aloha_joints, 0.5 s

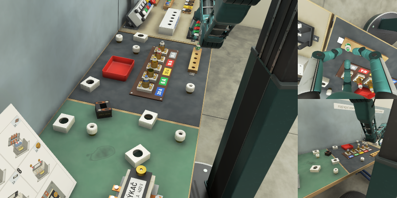R joints 98 34 78 -10 -74 -164, -11 -536 92, 1 0 -100, 40 91 0, 32, tips 0 -25 152, 21 12 152, -21 12 152. Torso joints 667. Base. Camera 423 771 749, -12 -77 -62, -99 10 8
[1.705, 0.594, 1.367, -0.182, -1.289, -2.869, 0.22, 0.000, -0.025, 0.152, 0.021, 0.012, 0.152, -0.021, 0.012, 0.152, 0.667, 0.000, 0.000, 0.000]

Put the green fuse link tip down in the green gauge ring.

[1.701, 0.586, 1.359, -0.193, -1.272, -2.861, 0.22, 0.000, -0.025, 0.152, 0.021, 0.012, 0.152, -0.021, 0.012, 0.152, 0.667, 0.000, 0.000, 0.000]
